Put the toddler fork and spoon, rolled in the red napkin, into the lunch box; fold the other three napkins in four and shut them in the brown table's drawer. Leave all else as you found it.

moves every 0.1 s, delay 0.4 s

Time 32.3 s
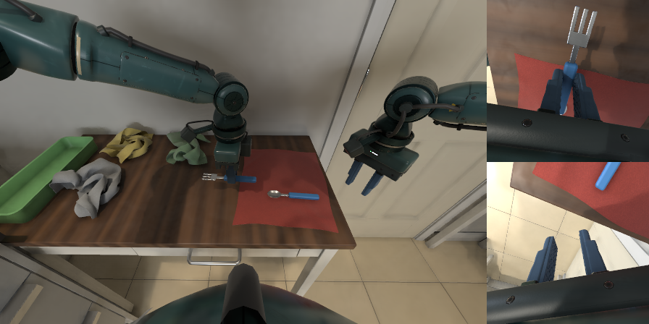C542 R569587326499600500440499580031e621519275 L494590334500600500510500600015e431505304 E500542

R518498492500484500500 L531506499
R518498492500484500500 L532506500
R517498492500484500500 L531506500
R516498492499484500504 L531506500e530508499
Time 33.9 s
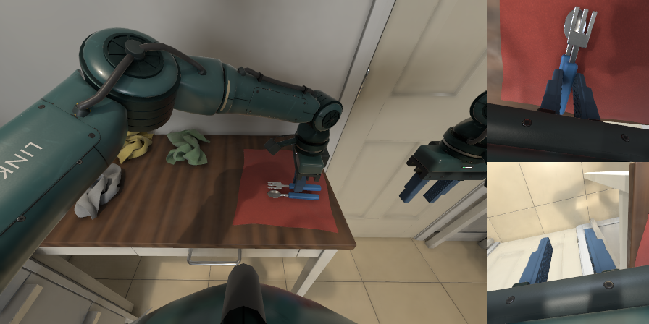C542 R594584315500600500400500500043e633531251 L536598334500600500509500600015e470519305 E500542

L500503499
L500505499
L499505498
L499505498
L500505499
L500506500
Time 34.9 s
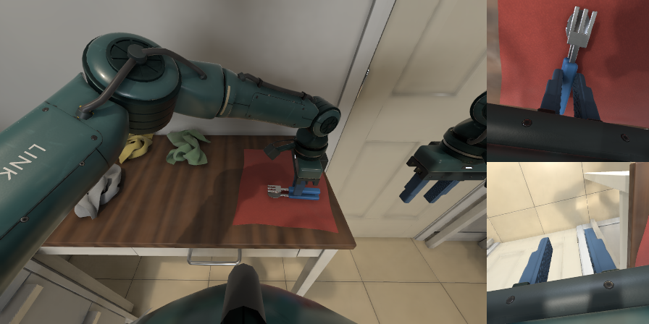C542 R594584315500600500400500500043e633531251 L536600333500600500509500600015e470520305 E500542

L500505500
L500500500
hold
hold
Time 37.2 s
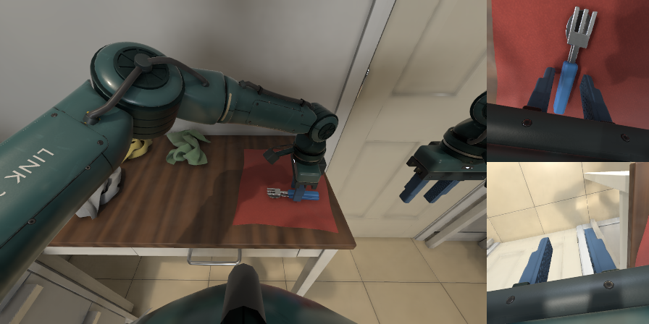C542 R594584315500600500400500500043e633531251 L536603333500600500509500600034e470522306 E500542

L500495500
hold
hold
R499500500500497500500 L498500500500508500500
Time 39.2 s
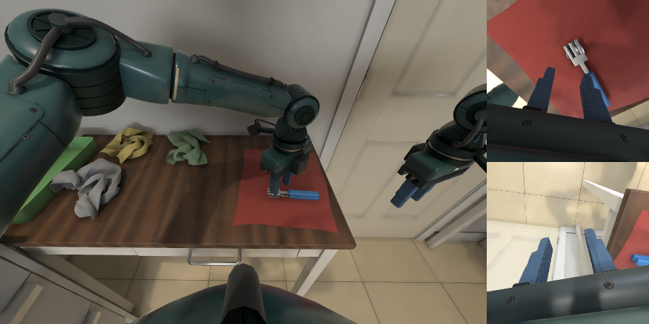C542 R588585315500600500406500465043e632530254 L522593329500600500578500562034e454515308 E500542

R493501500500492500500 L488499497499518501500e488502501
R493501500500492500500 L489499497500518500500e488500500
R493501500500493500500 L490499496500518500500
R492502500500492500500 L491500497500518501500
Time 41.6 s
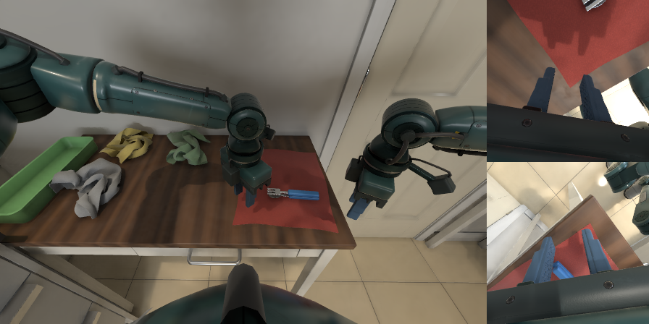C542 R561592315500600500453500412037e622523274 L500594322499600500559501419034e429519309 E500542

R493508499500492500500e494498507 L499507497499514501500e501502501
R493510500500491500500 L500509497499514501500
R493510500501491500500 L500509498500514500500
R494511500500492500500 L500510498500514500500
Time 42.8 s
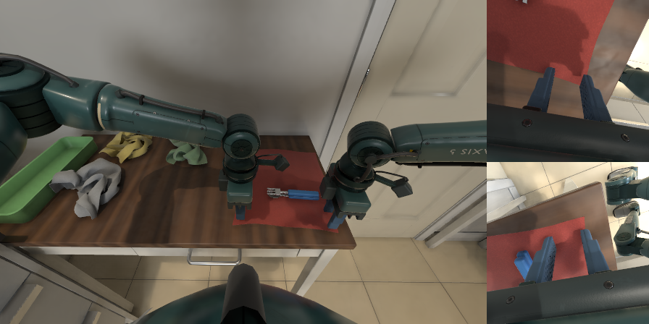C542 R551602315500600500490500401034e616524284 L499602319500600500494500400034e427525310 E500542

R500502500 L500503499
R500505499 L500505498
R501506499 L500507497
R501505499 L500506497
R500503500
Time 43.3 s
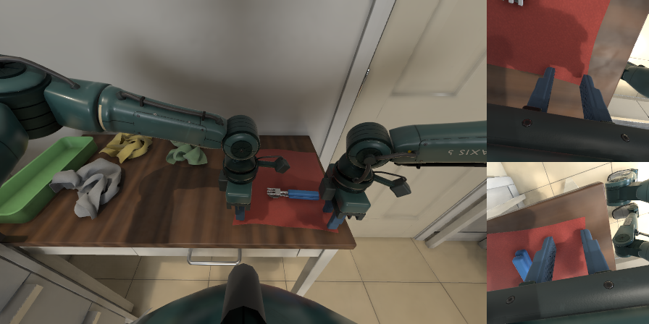C542 R551602315500600500492500400034e616524284 L499602319500600500491500400034e427525310 E500542

L500501500
hold
L500500500
hold
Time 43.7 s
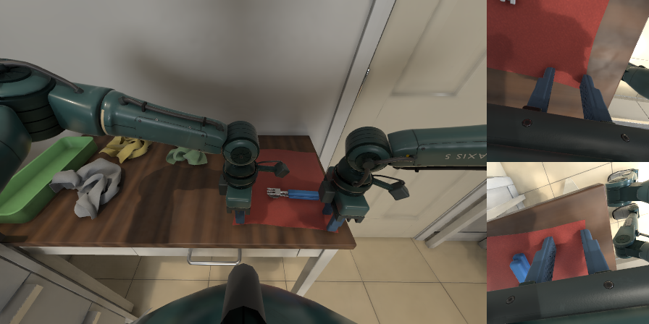C542 R551604314500600500491500400034e616525284 L499605318500600500492500400034e427527310 E500542

R500501500 L500501500
R500502500 L500502500
R500503500 L500503500
R500503500 L500503500
R500503500 L500503500
R500503500 L500503500
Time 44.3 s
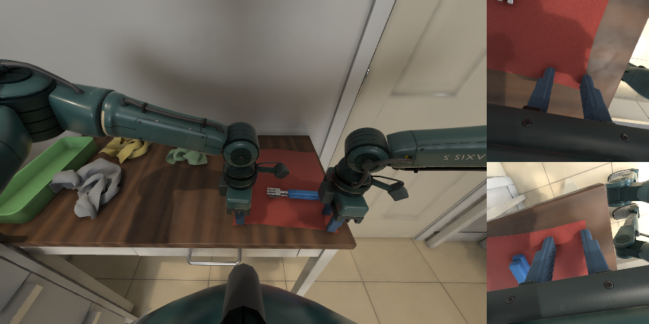C542 R551604314500600500491500400034e616526284 L499605318500600500491500400034e427527311 E500542

L500503500
R500503500500500501497 L500504500500500500496
L500504501
L500503502
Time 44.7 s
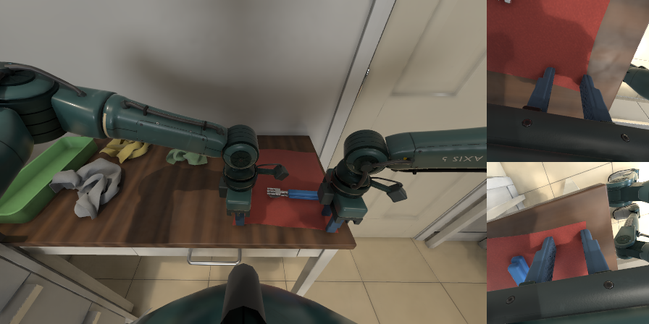C542 R551605314500600500491500400034e616526285 L499607318500600500492500400034e428528311 E500542

R501503500499500500497
hold
hold
R500503500499500500497 L500502501500500500496
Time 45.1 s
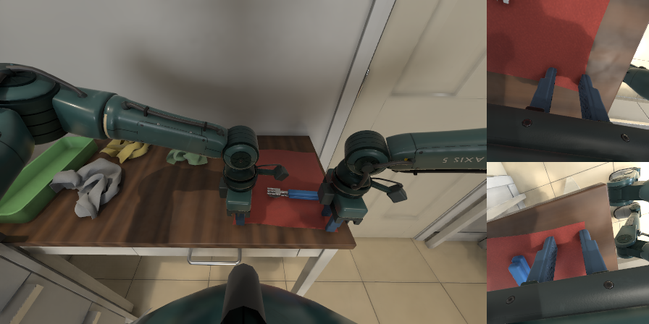C542 R551605315500600501491501400031e616526284 L499607318500600500492500400030e428528311 E500542

hold
R501503501500501500497 L500503502501500500496
R501503502
R501502502499500500497 L500503503500500500496
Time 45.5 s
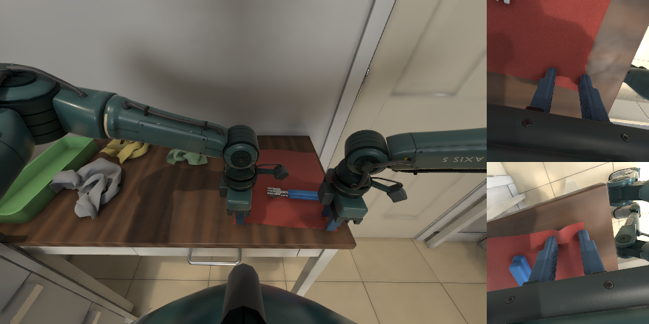C542 R551605315500600500492500400028e616526284 L499607318500600500492500400030e428528311 E500542

R501503503 L500503504
R500503503500500500496 L500503503500500501496
R500503503 L500503503
R501503502500500500496 L500503503500500500497
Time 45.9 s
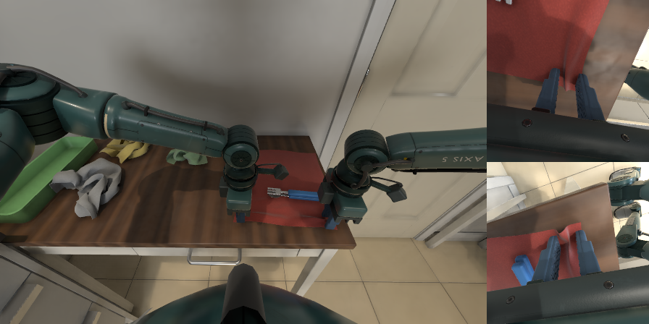C542 R552605315500600501491501400022e616526285 L499607318500600500491500400022e428528311 E500542

R501503503 L499503504
R501503503499500500497 L499503504500500500497
R501503503 L500503503
R501503503500500500497 L500503502500500500497
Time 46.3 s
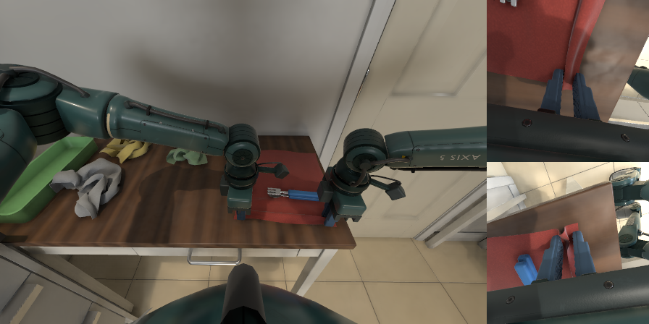C542 R552605316500600500491500400015e615526285 L499607319499600500491500400015e428528311 E500542

L500503503
R501503502
L500503502
R501503502500500500497 L499503502500500500497
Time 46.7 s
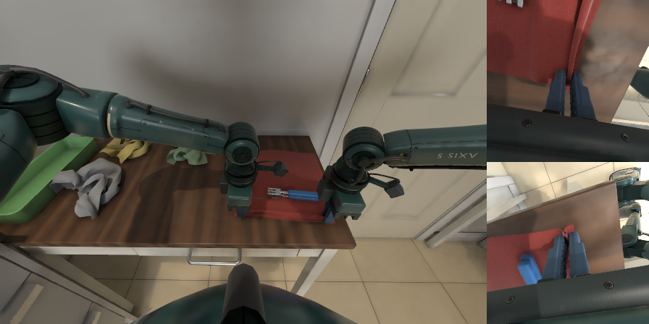C542 R552605317500600500491500400006e615526285 L499607321500600500491500400008e428528311 E500542

L499503502500500500504
L499504501500500501504
R501502501500500500504
L499503501
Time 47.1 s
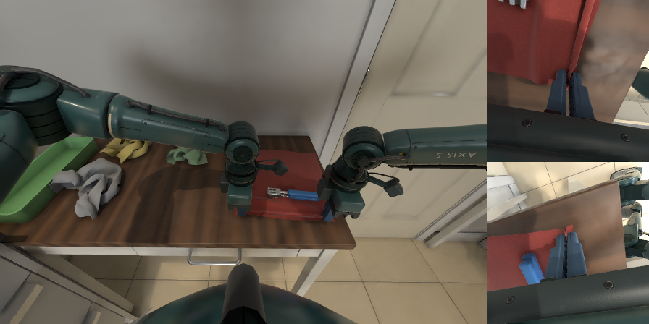C542 R552605318500600500491500400002e615526285 L499607321500600500491500400006e428529311 E500542

L499503501500500500500
hold
hold
hold
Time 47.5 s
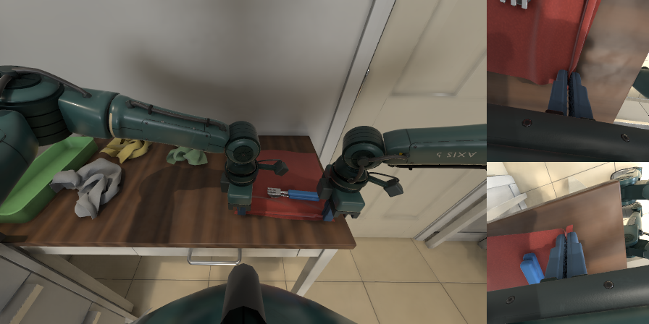C542 R552605318500600500491500400002e615526285 L499607322500600500491500400004e428529311 E500542

hold
R501498502497501500500 L499499502498500500500
R501494503494501500500 L500494504495500501500
R500489505494500500500 L500489506494500501504
R501487505494500500500 L500487506494500500500
R501488506493500500500 L500488507494499500500
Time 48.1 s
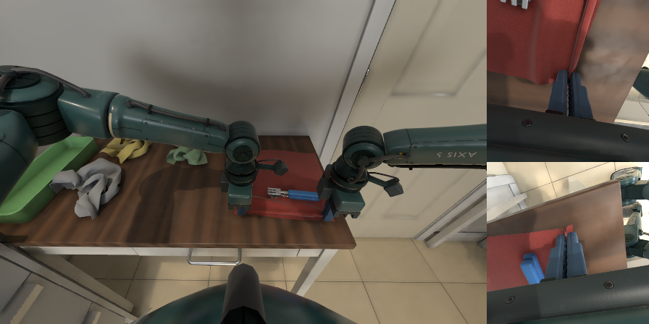C542 R552605318500600500491500400002e615526285 L499607322500600500491500400003e428529311 E500542

R501491507493500500500 L500491508493499501500
R501492507493500500500 L501492508492500501500
R501492507492500501500 L501492507492500501500
R501493508492500501500 L500492507493500501500
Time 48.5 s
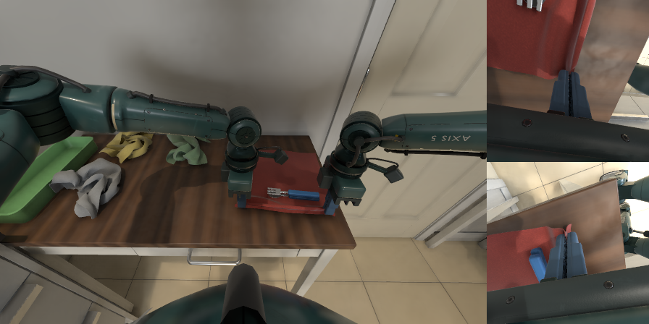C542 R552600320499600490491490401002e614525286 L499602324500600491491491401002e429529311 E500542

R501494508492500500500 L500494508493500501500
R501496508492500500500 L501496508492500501500
R501498509492500501500 L501498509491500501500
R501499509491500501500 L500498509491500501500
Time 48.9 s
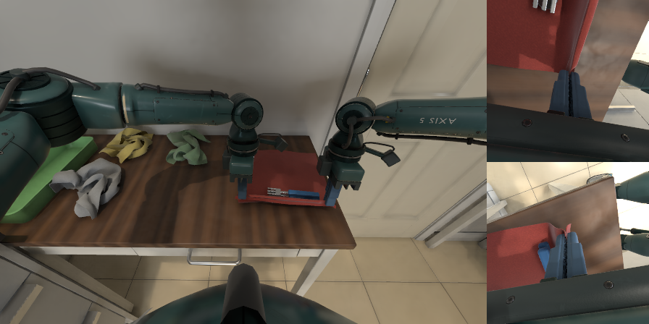C542 R552597323498598479491479403002e611525289 L500598327498598479492479403002e431530312 E500542

R501498509491500501500 L500498509491500501500
R501498509491500500500 L501498509491500501500
R501499508491500500500 L501499508491500501500e519504500
R501500507491500500500 L500501507492500501500
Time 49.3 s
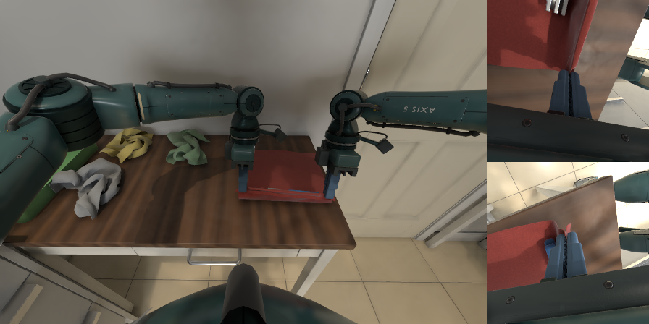C542 R553595327497594467491467406002e607526293 L500596331497594467492467406002e436532312 E500542

R501501506491500501500 L500501507492500501500
R501503506492500501500 L500502506492500501500
R501504506492500500500 L501503506492500501500
R501503505492500500500 L500504506492501501500
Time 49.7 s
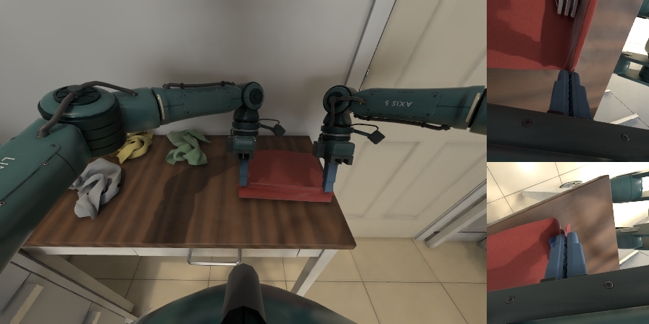C542 R553594330496589454491454412002e601528298 L500596335496589454493454412002e444535313 E500542

R501504505492500501500 L500504505492501501500
R501505505492500501500 L500503503494500501500
R501504505493500500500 L500502502497500500500
R500503503495500500500 L499500502499500500500
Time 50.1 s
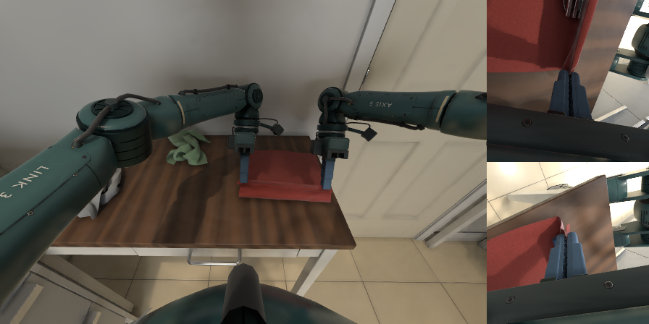C542 R553596333495582443492443418002e595532302 L501597338495582443493443418002e453540312 E500542

R500501501
L500500500
hold
L500501500
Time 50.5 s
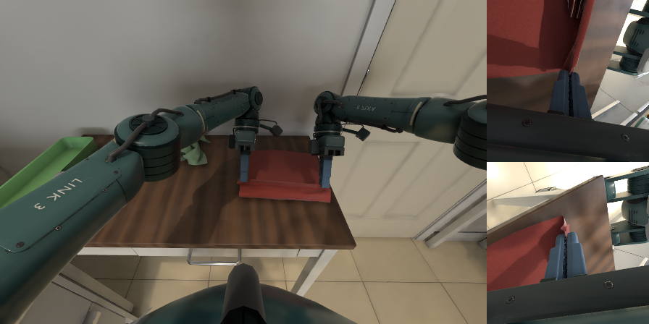C542 R553597335494575434492434425002e589536306 L501598339495578437493437423002e464545310 E500542

L500502500501500500500
R500501500499499500500 L500504500e495496501
R500502501498499500500e493501504 L500505501502500500500e495496501
R499503502 L500506501502500500500
R499502502498500500500 L500507501502500499500
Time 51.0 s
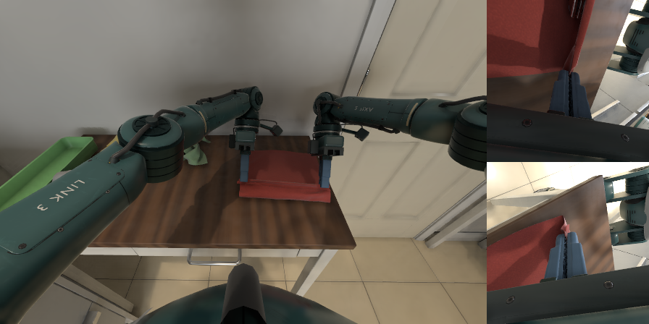C542 R553597335494575434493433426002e588537306 L501598339495578437493437423002e466545309 E500542

R500503501 L500508501503500500500
R500502501498500501500 L500506501503500500500
L500504501
R499501500499499500500
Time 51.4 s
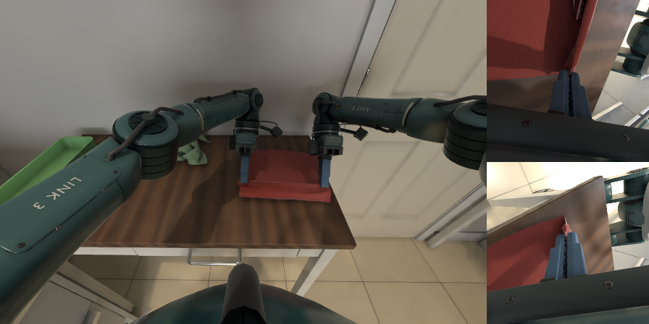C542 R553598336494573432493432427002e586537307 L501600339494579439493439421002e464544310 E500542

hold
L500501500
hold
R500500500500500500510
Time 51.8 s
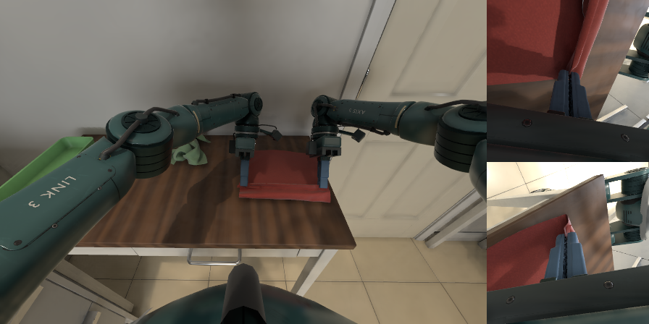C542 R553599336494571430494430429002e584539308 L501603339495581442493442419002e461544311 E500542

R500500500500500500506
R500500500500500500504
hold
hold
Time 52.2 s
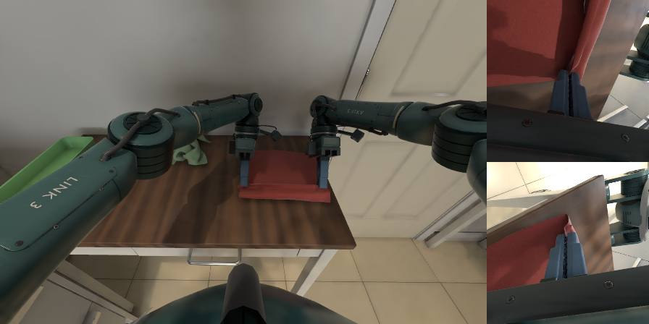C542 R553599336494571430494430429002e583539308 L501603339495581442493442419002e461544311 E500542

hold
R500499500500500500505
hold
R501499501
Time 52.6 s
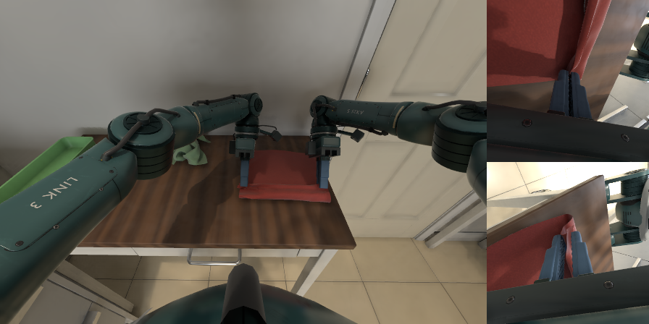C542 R553599336494571430494430429011e583539308 L501603339495581442493442419002e461544310 E500542

R501499503
R500499505
R500499507
R501498509
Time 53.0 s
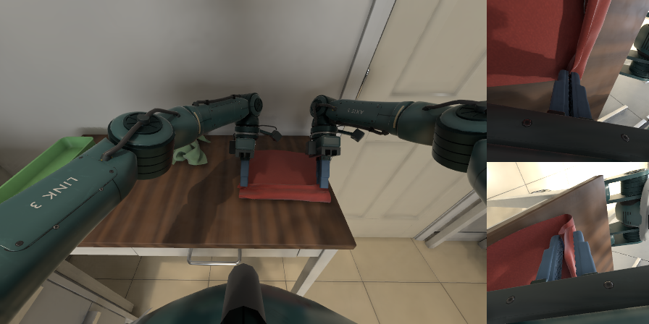C542 R553599336494571430494430429016e583539308 L501603339495581442493442419002e461544311 E500542

R501497510
R501495510500500500503e486498505
R503490509e483489504 Le501500500
R505484508e482481505
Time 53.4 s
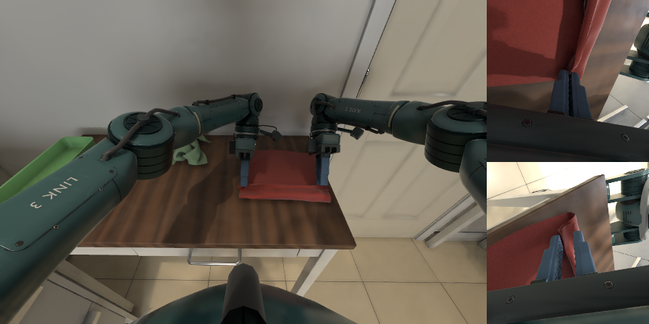C542 R553598339494571430494430429016e581540309 L501603339495581442493442419002e461544310 E500542

R506482507e481478503
R506483506e482482502
R504489504e489490500
hold
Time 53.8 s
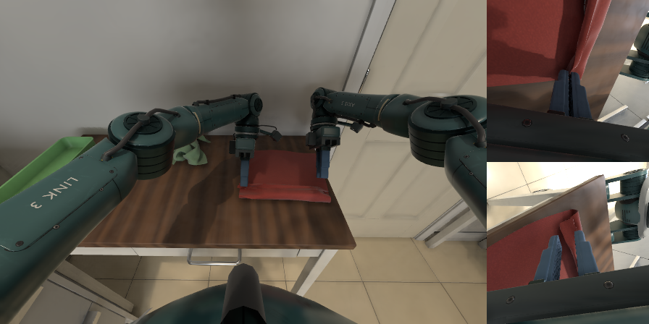C542 R554595343494571430494429429019e575538311 L501603340495581442493442419002e462544310 E500542

hold
hold
hold
R500500500504502505503
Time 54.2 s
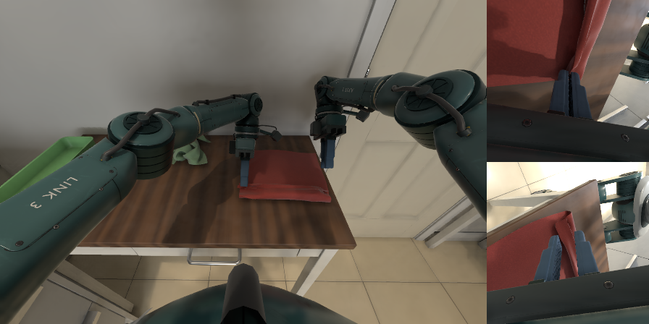C542 R556589345494571430494430429019e568531312 L501603339495581442493442419002e461544311 E500542

R499500499509503510504e532481491
R499499498511504512500 L501499499501500500500
R499498497510504512500e541488484
R498497496510504512500
R499497495511504512503e541496481
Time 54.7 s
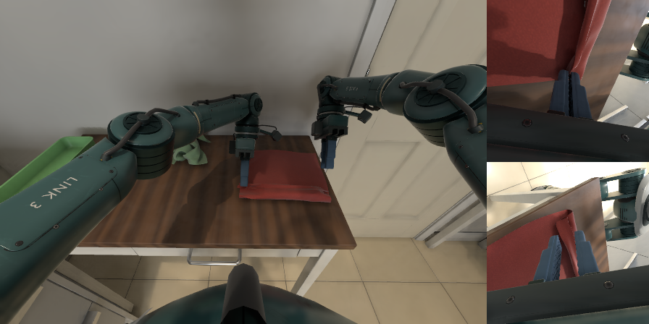C542 R556589345490573433496432426023e570529311 L501603339495581442493442419002e462544310 E500542

R499496494511503512500e540500479
R499496494510504512500e537503478
R499496494510504512500e533503478
R499496494510503512503
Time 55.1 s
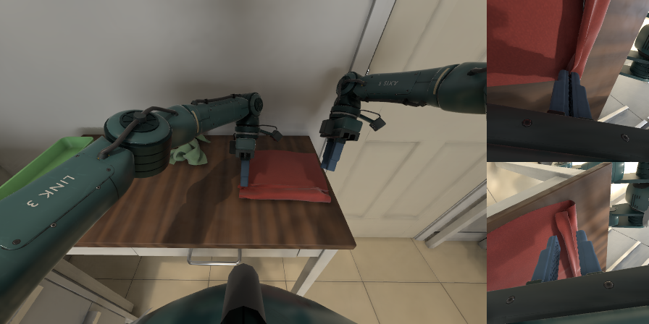C542 R555588343472580446503445417026e587523305 L501603339495582443493443418002e460544311 E500542

R499495494510503512500
R498496494510504512500
R498497495510504512500
R498497496510504512500
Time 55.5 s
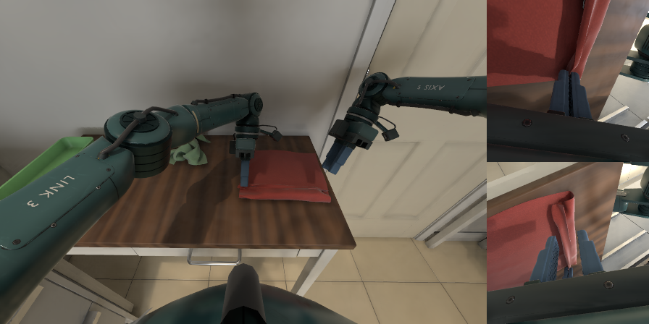C542 R555587341455581461507460409029e604523295 L501603339495582443493443418002e460544311 E500542

R498498496508504514500
R496499496505504516504
R495499496503505516500
R494500496503505516504
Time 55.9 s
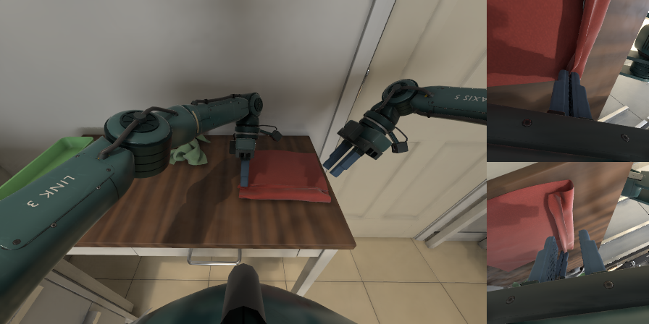C542 R554585338439576477508477403029e615526285 L501603339495582443493443418002e460544311 E500542

R494500496503505516500
R494500497504505516500
R494500496504504516500
R494501496503504516503
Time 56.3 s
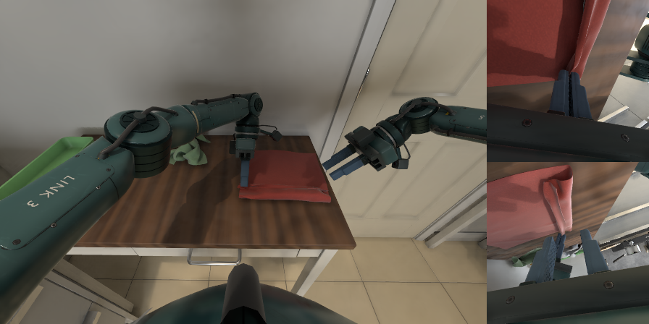C542 R552584336422561487505486401035e622532277 L501603339495582443493443418002e460544311 E500542

R494501497503505517500
R494501497504505516500
R495501497504505516500e502511495
R496501498503505516503
